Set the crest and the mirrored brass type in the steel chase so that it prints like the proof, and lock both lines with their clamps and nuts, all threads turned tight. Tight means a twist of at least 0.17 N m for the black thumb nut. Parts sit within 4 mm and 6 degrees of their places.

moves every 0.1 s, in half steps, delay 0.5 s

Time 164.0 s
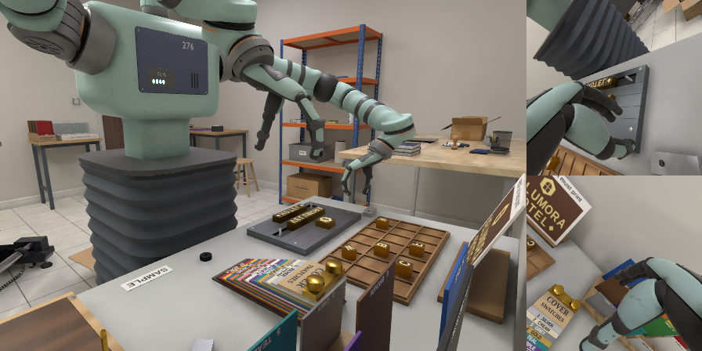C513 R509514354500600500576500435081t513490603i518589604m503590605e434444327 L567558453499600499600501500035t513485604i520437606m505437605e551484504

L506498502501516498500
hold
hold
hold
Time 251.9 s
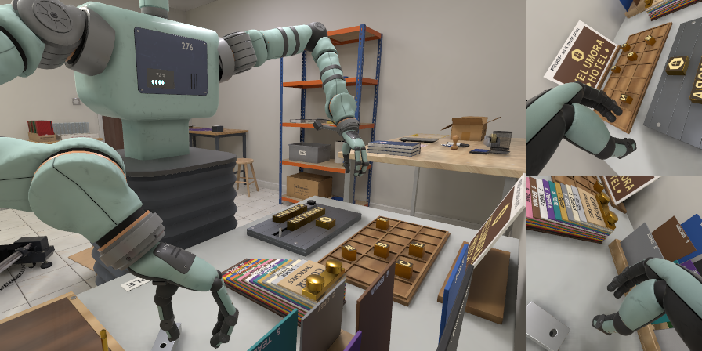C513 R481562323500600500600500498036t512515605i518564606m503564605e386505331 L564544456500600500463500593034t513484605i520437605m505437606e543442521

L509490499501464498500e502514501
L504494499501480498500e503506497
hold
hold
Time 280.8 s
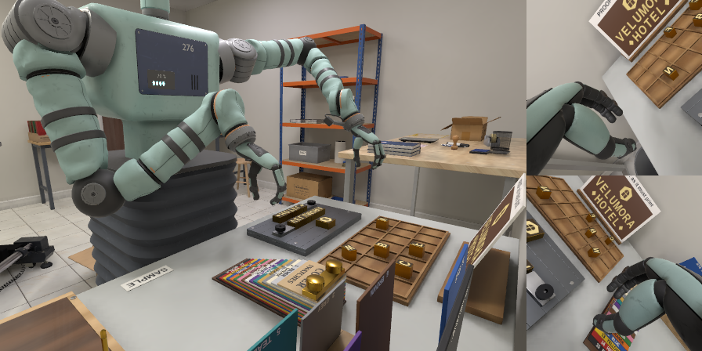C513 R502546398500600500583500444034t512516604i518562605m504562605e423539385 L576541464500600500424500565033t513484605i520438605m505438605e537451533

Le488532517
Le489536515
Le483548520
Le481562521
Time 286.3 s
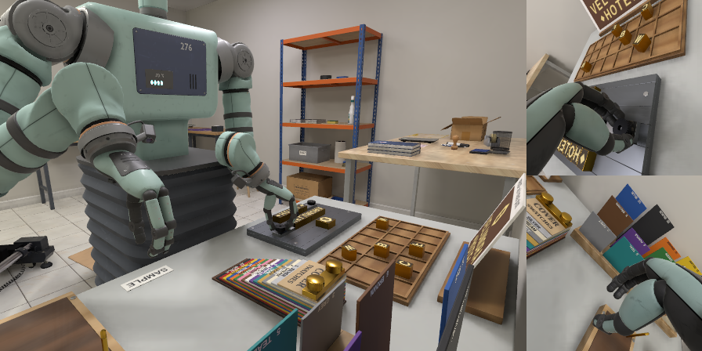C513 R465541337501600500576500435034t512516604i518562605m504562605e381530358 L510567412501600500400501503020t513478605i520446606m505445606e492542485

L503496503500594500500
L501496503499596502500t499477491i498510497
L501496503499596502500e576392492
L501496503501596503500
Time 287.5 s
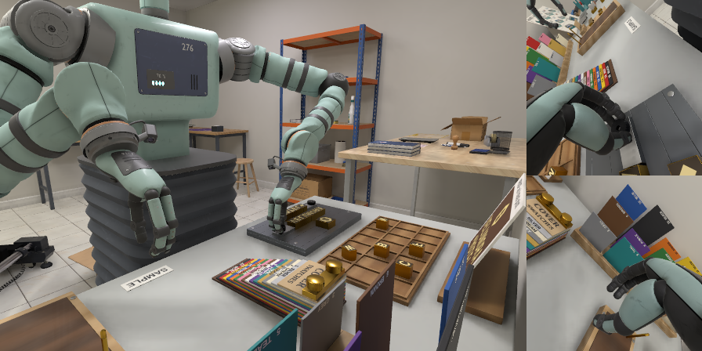C513 R465541337500600500576500435034t512516604i518562605m504562605e381530358 L509567413499600500558501582014t512475604i520449604m504446605e555478479

L501496498502578501500t497482494i498507498m500509497e461496444
L500496500503588499500t496483494i498506498m500508497e463502451
L498496499501594498500e464506455
L497496497501596498500t497486495m500508497e470516463
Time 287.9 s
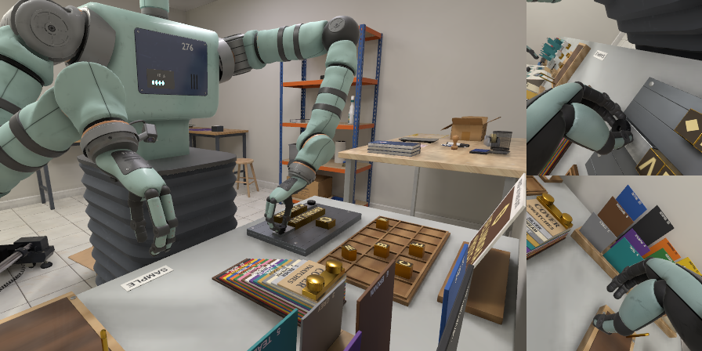C513 R465541337501600500576500435034t512516604i518562605m504562605e381530358 L510567412500600499584500554015t515475604i521448605m505446605e545455444

L497496497501596498500i499506498m500509496e477526472
L496496499501592498500e480526477
L496496499501586498500t497484495m499509496e481526479
L496496499501562498500t498482494i499506498m499510496
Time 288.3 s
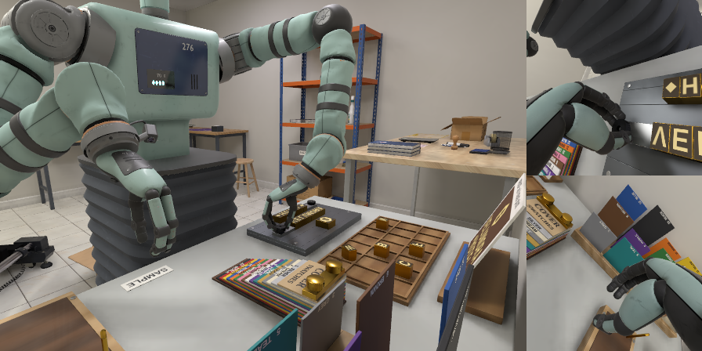C513 R465541337500600500576500435034t512516604i518562605m504562605e381530358 L510567413499600499600501493015t514475604i520447605m506445606e538456434

Lt499480493i498507497e492510491
L496496499498506499500i498507498
Lt499481493m500511495
hold
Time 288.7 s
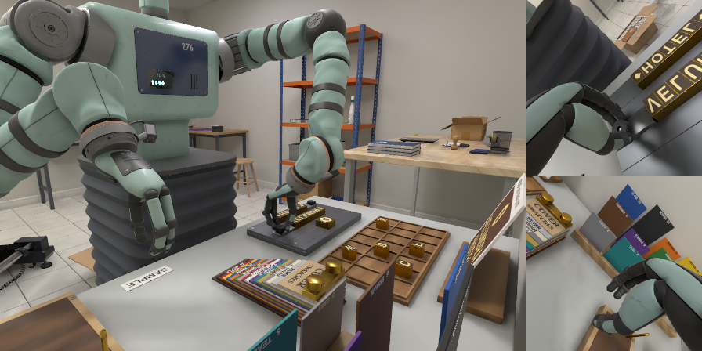C513 R465541337500600500576500435034t512516604i518562605m504562605e381530358 L511567412500600500572501431016t513475604i520448605m506446606e534461429

Lt499491497i500504499m500505498
L496494501t500501500i500500499m499500500
L496494501500474500500i500499500m499499500e527510527
L496496501500430500500t500501500i500498500m500498500
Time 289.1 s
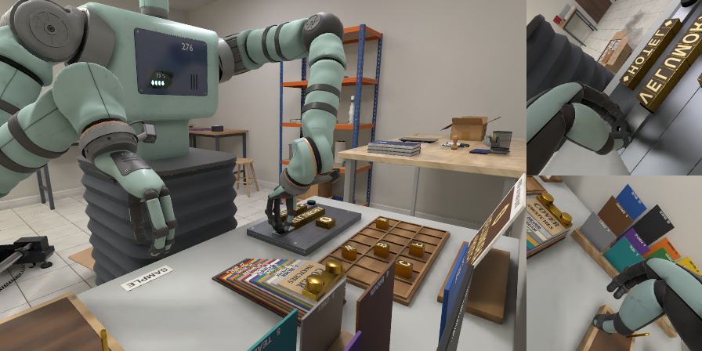C513 R465541337500600500576500435034t512516604i518562605m504562605e381530358 L511567412500600500563500423015t513475604i520448605m505445606e533462428

L497496501498402499500t500501500i500498500m500498500
L499498502498392499500t500502500i500497500m500497500
L499498502499388502500t500505500i499494500m500495500
L499498502499388502500t500506499i500494500
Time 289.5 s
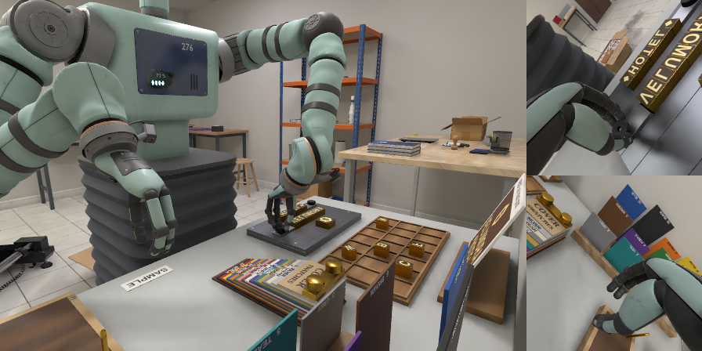C513 R465541337501600500576500435034t512516604i518562605m504562605e381530358 L510567412500600500569500428019t513477605i520447605m505444606e536462431

L499498502498388499500t500503500i500496501
L497498501498386499500i500499500
L497496501497386501500
L499498504498388499500m500500499
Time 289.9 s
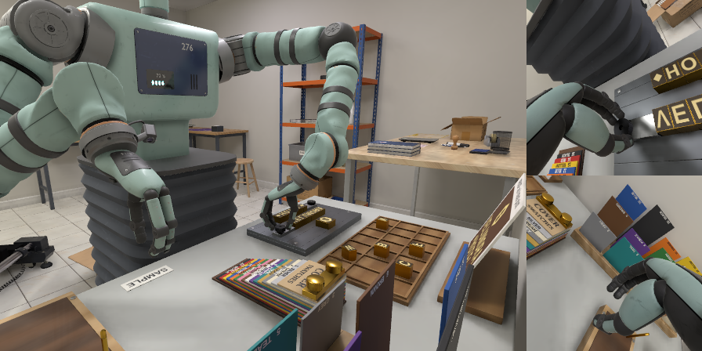C513 R465541337500600500576500435034t512516604i518562605m504562605e381530358 L510567412500600501600500500025t513480605i520443605m505441606e547463447

L499498502500388500500
L499498502500388500500
R499498502 L499500504499388497500
L497500503499388497500e481606519
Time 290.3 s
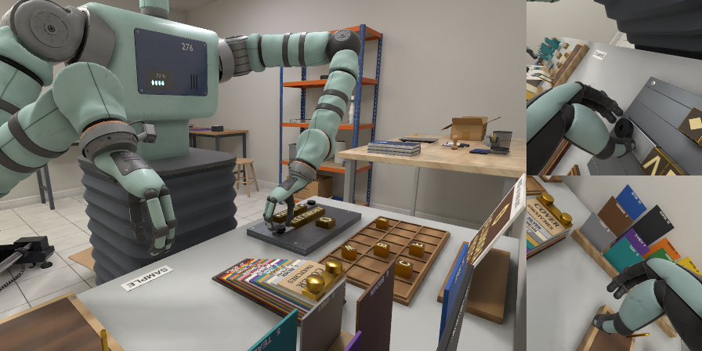C513 R465541337501600500576500435034t512516604i518562605m504562605e381530358 L510566412500600500564500577031t513483605i520439605m505438606e554464462

L497498501499388497500
L496498501499388497500e456614488
L494498498499386497500e428640503
L493496496499388497500e373688538
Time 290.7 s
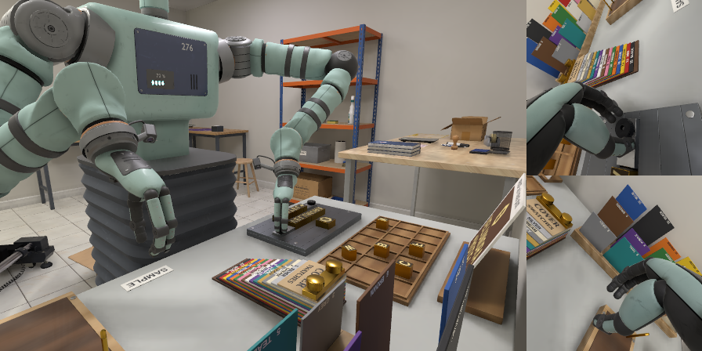C513 R465541337500600500576500435034t512516604i518562605m504562605e381530358 L511567412499600501494499600031t513483605i520439605m505438605e555473470

L493496496499394497500e297712554
L496500499497400497500e220686532
L501504511501424498500
L500504515505464497500
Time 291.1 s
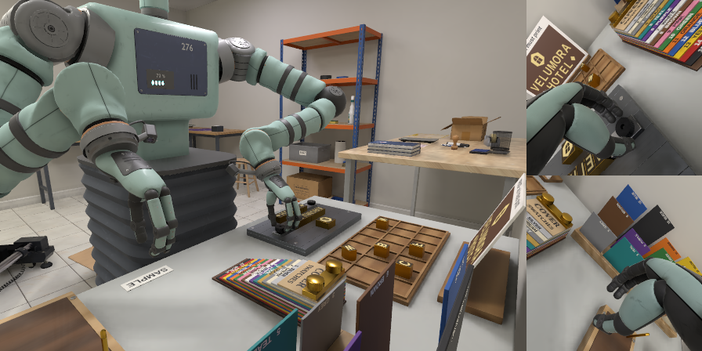C513 R465541337500600500576500435034t512516604i518562605m504562605e381530358 L511567412499600500414499551031t513483605i520439605m505438605e544505473

hold
L500500500
hold
hold
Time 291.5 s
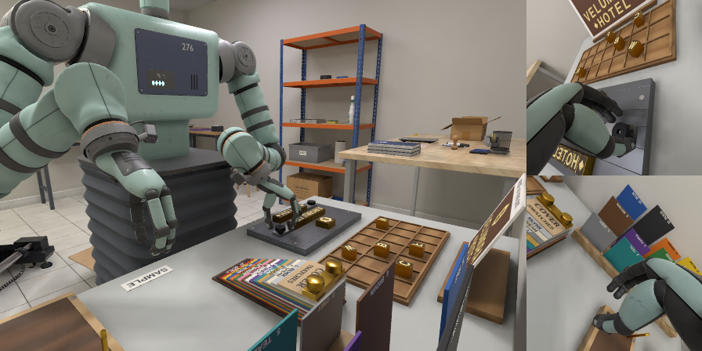C513 R465541337500600500576500435034t512516604i518562605m504562605e381530358 L510566411498600499401498487031t513483605i520439605m505438605e506538480

hold
hold
L497496501
hold
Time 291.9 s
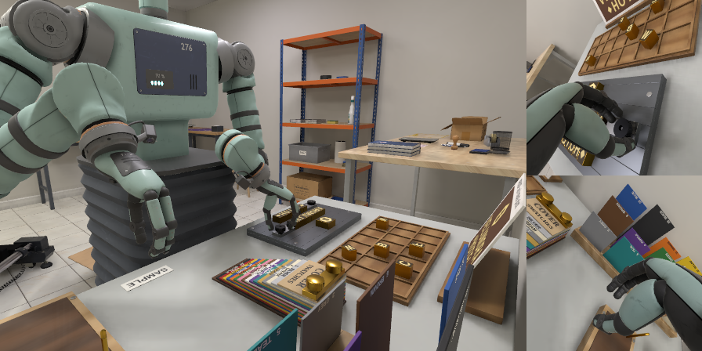C513 R465541337500600500576500435034t512516604i518562605m504562605e381530358 L510567412500600501402500479031t513483605i520439605m505438605e493542479

L499498502
hold
Lt500496500i500503500m500503500
Lt500495500i500504500m500504500
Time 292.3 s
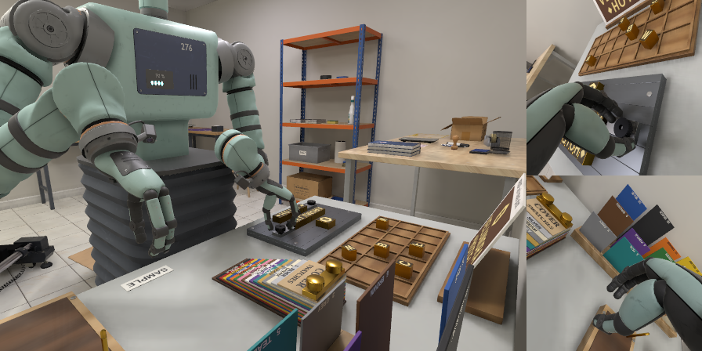C513 R465541337501600500576500435034t512516604i518562605m504562605e381530358 L510567412500600500402500479031t513483605i520439605m505438605e493542479

L499498502t500495500i500504500m500504500
Lt500495500i500504500m500504500
L501498503498508499500t500496500i500504500m500504500e508498509
L499498502498540499500t500496500i500502500m500504500e558488529
L499496502500572500500t500499499i500500499m500499500e616468545
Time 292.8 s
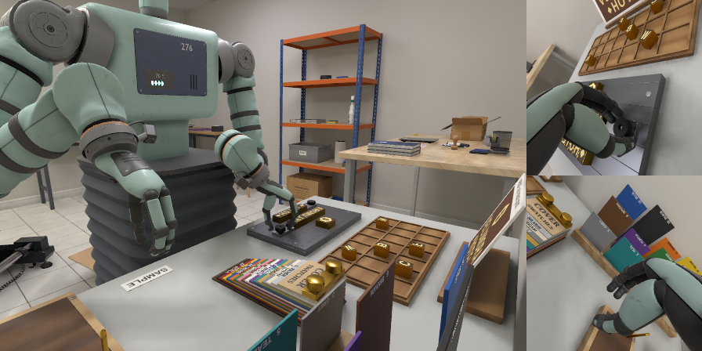C513 R465541337500600500576500435034t512516604i518562605m504562605e381530358 L510567412500600500402500479026t513480605i520441605m505441605e493542479

L501496503500588500500t500490497i499504499m500504498
L501498504499592502500t501481493i499508497m500508496
L501498504501594503500t501477491i499511497m500511496
L501496504501594503500
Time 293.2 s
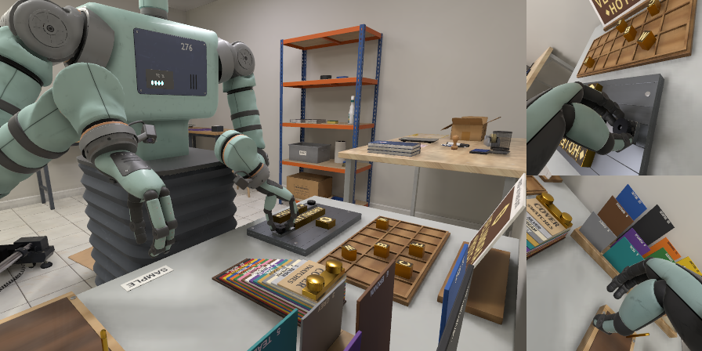C513 R465541337501600500576500435034t512516604i518562605m504562605e381530358 L510567412501600500400500492019t513476605i520445605m505444605e498541482

L503496505501594503500e596386515
L503496503500594500500t499479492
L501496503499594502500m499510496e560396502
L502498501501594503500
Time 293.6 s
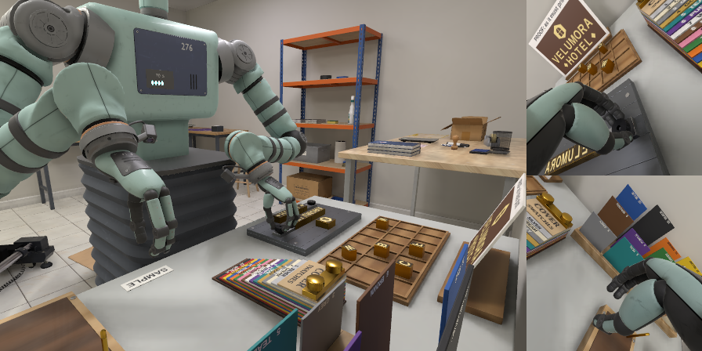C513 R465541337500600500576500435034t512516604i518562605m504562605e381530358 L510567412501600500418501558016t515474604i520447604m505445604e531523489

L502498501502594501500
L500496500499594502500e535390434
L500498500499594502500
L499498497499594502500
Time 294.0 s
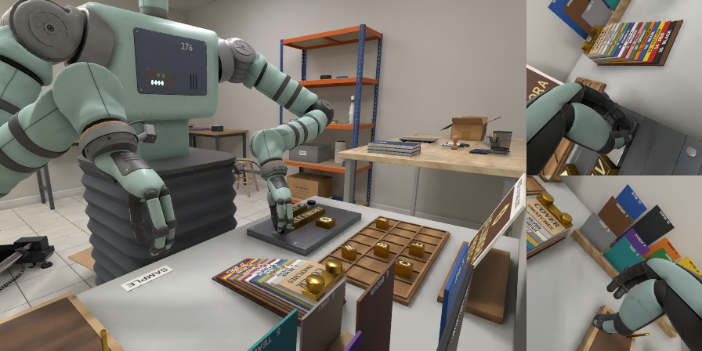C513 R465541337500600500576500435034t512516604i518562605m504562605e381530358 L510567412501600500476500597015t515474604i520447605m506445605e548500491

L499496496500594500500
L503496497501594498500e440404330
L501496496503594497500
L499494496503594497500e436476396
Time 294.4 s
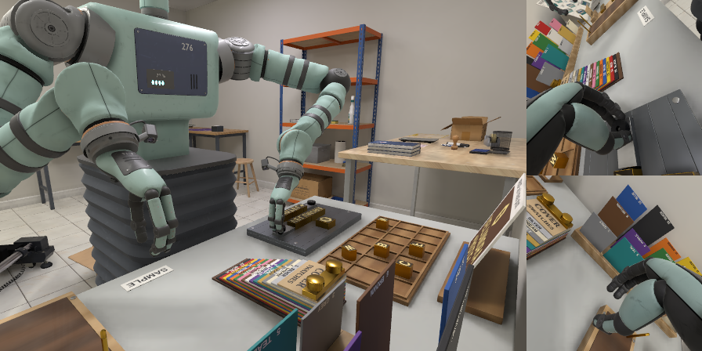C513 R465541337500600500576500435034t512516604i518562605m504562605e381530358 L509567413500600499547500588015t514474604i520448604m505445604e555477477

L499496496503594499500e455504436
L499496497502594501500t497478491m500508497e468516456
L496496499501596498500e475522467
L496496499501594498500e479524474
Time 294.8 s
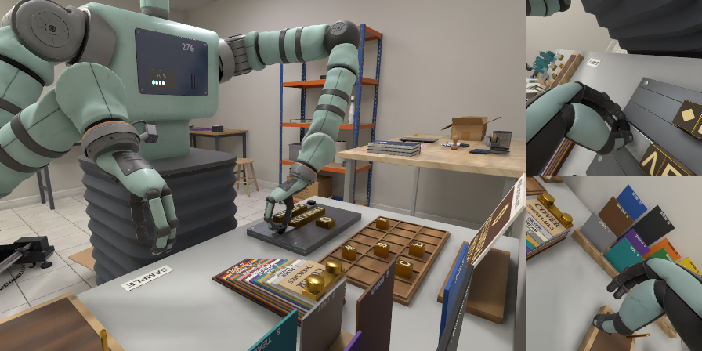C513 R465541337500600500576500435034t512516604i518562605m504562605e381530358 L510567413500600498590501544015t515475604i520448604m505446604e549459451

L495496496501588498500e480528477
L494496498501576498500e485526483
L494496498500544500500
L494496498500514500500
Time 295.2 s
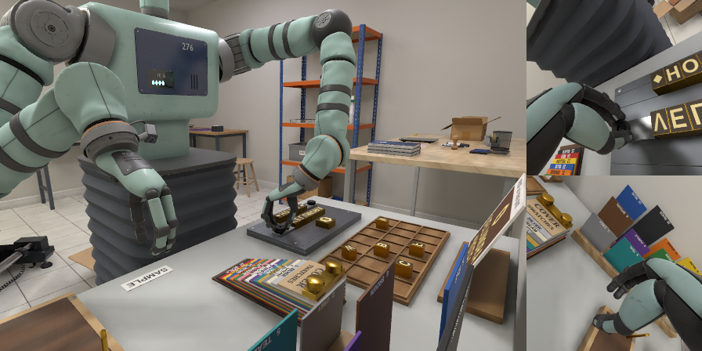C513 R465541337500600500576500435034t512516604i518562605m504562605e381531359 L510567413500600500594500466015t515474604i520448604m505446605e538459434

L494496500
hold
Lt498485495i499506498m500507497
Lt499496499i500502500m500502500
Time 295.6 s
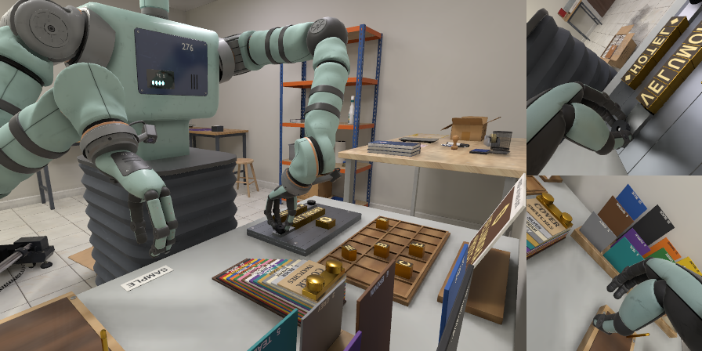C513 R465541337500600500576500435034t512516604i518562605m504562605e381531358 L511567412500600501564501423015t514474604i520448604m505445605e535464431

L494494500498490499500t500501500i500499500m500499500
L494494500498452499500t500501500i500498500m500498500
L494496500498414499500t500501500i500498500m500498500
L497496501499394502500t500501500i500497500m500497500
L501498503499388502500t499504499i500495500m500495500
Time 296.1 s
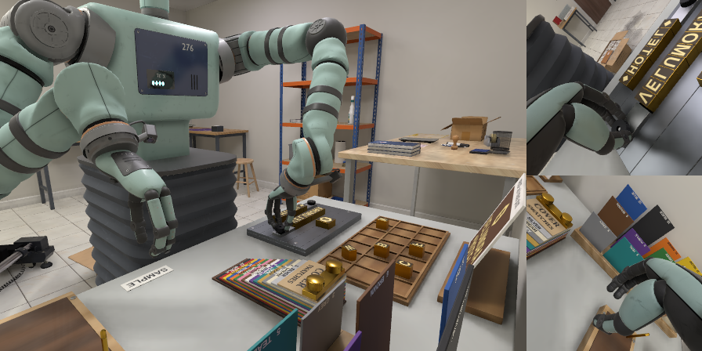C513 R465541337500600500576500435034t512516604i518562605m504562605e381531358 L511567412500600501563500422016t514475604i521448605m505445605e535463430

L499498502498388499500t499505499i499494500m500496500
L497498503498388499500i499496500
L497498501499386502500t499502500
L500496500497386501500m501500500
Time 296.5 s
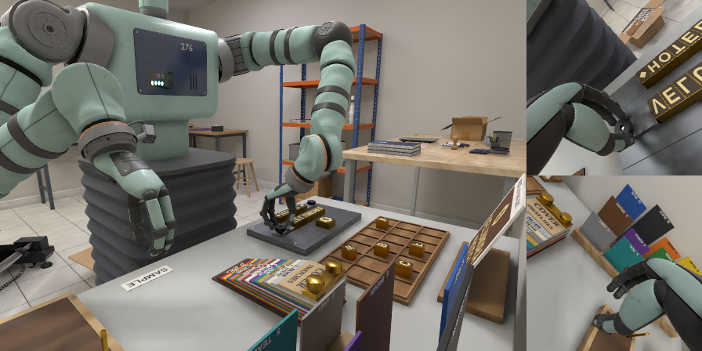C513 R465541337501600500576500435034t512516604i518562605m504562605e381531358 L510567412501600500591499458021t514478605i521445605m505443605e541464437

L499498502498386499500
L497498501498386499500
L497498501498386499500
L499498504500388500500e500574534
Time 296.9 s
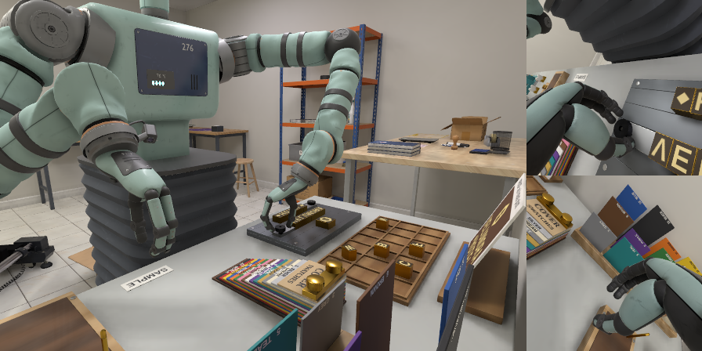C513 R465541337500600500576500435034t512516604i518562605m504562605e381531358 L510567412501600500591499541031t513483604i520440605m505439605e551463454

L499498504500388500500
L497498501499386497500e478602504
L497500501499386497500
L496498499499388497500e447632502
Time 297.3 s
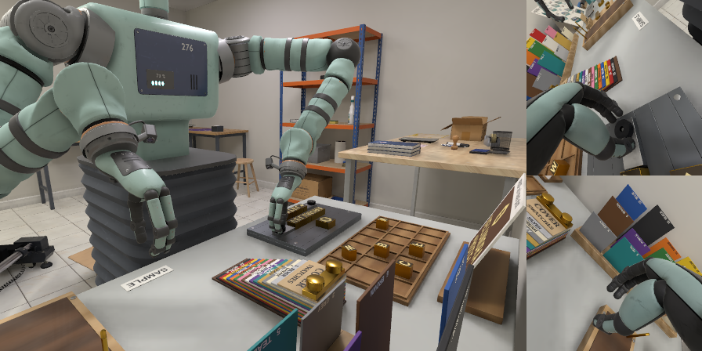C513 R465541337500600500576500435034t512516604i518562605m504562605e381531358 L510567412500600500516500599031t513483604i520439605m506439605e555470467

L494496498499388497500e411672531
L495496496499390497500e345710558
L497498497499402497500e270706560
L499502504499412497500e227654528
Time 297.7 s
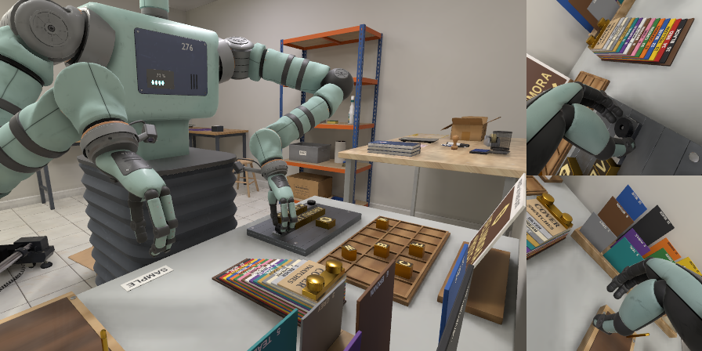C513 R465541337500600500576500435034t512516604i518562605m504562605e381530359 L510567412499600500443499582031t513483604i520439605m506439605e552485470

L500506513501440496500
L498504512503476497500
hold
hold
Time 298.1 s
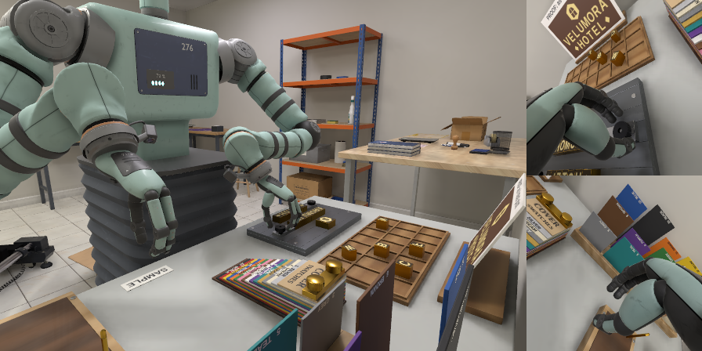C513 R465541337500600500576500435034t512516604i518562605m504562605e381531358 L510566410499600499401499514031t513483604i520439605m506439605e532521476

hold
hold
Lt500496500i500503500m500504500e492502500
Li500504500m500505500
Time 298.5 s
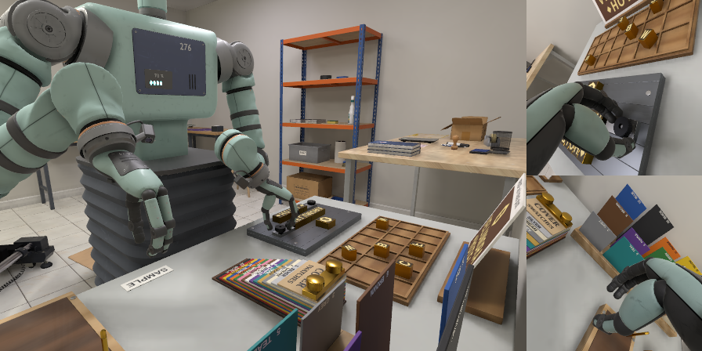C513 R465541337501600500576499435034t512516604i518562605m504562605e381531359 L510567412499600500402499479031t513483604i520439605m506439605e494541479

hold
L500498500500506500500t500497500i500504500m500505500
L500498500498536499500t500497500i500503500m500504500e555488526
L499498502498568499500i500504500m499500500e605470546
